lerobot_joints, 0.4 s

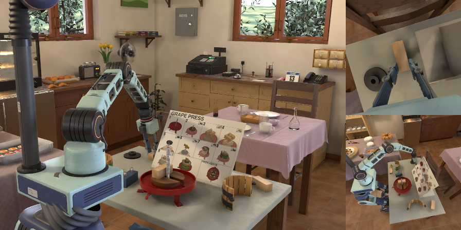R joints -26 64 -3 62 -5 42 29, 685 258 46, 24 -1 -97, -2 -100 0, 35. Torso joints 328. Base. Camera -727 -914 674, 78 58 -23, 60 -80 1
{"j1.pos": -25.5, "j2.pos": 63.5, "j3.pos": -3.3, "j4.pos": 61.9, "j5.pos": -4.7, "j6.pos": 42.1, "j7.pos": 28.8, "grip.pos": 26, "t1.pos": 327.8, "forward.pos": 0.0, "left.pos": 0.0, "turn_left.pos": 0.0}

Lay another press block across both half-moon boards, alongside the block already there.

{"j1.pos": -25.5, "j2.pos": 63.2, "j3.pos": -3.3, "j4.pos": 62.1, "j5.pos": -4.7, "j6.pos": 42.3, "j7.pos": 28.7, "grip.pos": 16, "t1.pos": 327.8, "forward.pos": -0.2, "left.pos": 0.2, "turn_left.pos": 0.0}
